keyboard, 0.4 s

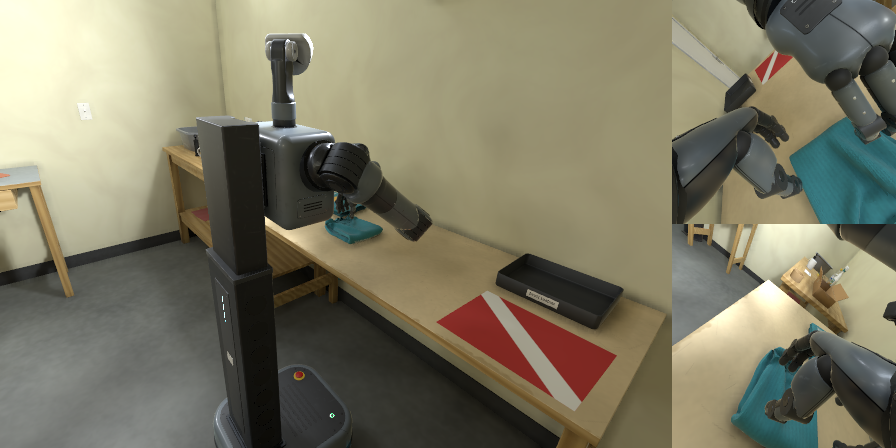R 54 521 1335, 0 100 1, -57 -1 82, 57, tips 17 10 123, 27 83 124, 6 83 124, -16 83 121. L 161 523 1415, 0 100 1, -57 -1 82, 56, tips 16 -10 124, 27 -83 125, 6 -83 125, -16 -83 121. Base. Camera 1448, 1 40 92, 100 -2 0

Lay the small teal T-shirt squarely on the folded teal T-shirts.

R> d9 f14 s12 e1 x14 thumb 0 8 0 index 0 -8 0 middle 0 -7 0 ring 1 -6 0 L> d15 f14 s14 k1 e1 x12 thumb 0 -6 0 index 0 8 0 middle 0 7 0 ring 0 7 0
